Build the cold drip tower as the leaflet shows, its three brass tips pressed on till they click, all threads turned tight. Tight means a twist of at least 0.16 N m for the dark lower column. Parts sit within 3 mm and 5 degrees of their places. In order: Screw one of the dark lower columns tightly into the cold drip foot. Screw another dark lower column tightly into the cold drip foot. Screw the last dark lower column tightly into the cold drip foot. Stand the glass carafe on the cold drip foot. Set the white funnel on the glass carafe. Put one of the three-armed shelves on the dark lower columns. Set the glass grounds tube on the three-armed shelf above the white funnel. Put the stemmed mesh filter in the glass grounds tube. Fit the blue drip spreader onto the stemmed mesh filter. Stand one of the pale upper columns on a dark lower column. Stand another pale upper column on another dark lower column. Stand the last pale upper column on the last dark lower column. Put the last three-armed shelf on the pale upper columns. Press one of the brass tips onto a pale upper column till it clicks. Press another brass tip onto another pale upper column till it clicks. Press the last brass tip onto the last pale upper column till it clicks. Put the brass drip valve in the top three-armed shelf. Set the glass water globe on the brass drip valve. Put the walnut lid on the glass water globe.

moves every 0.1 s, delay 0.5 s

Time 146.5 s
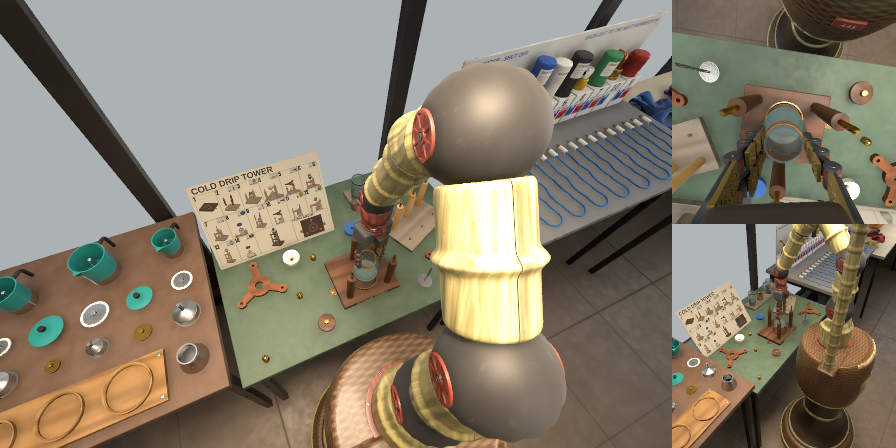C555 R521706365500600500417500445051e529548310 E477555

hold
R500501500
R500503499
R500504499
R500504499
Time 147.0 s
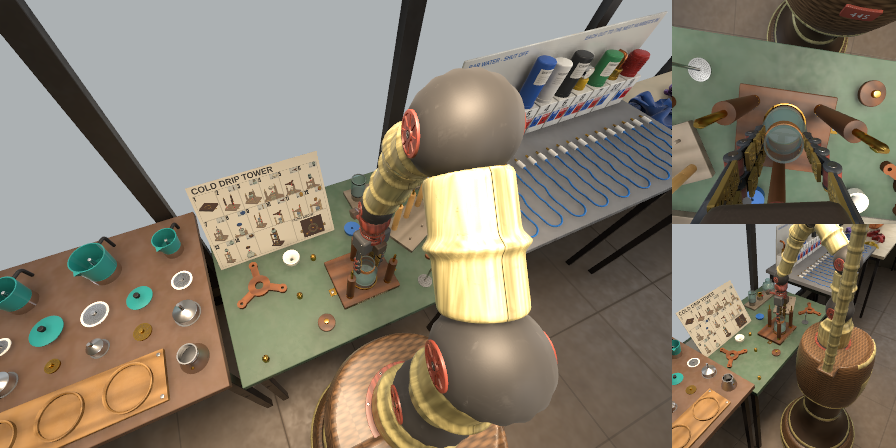C555 R521713365500600501417500445051e528552315 E477555

R501504499
R501504499500501500500
R501504500
R500504499
R500498499
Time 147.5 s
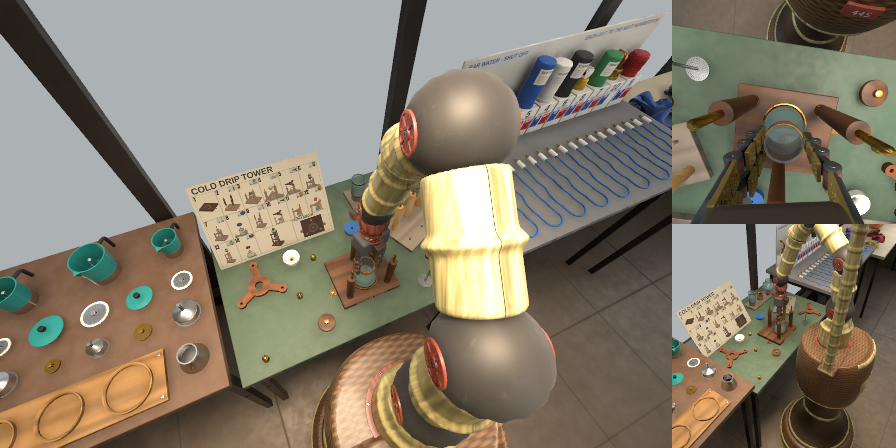C555 R521714365500600500417500445051e528553316 E477555

hold
hold
hold
R501498499
hold
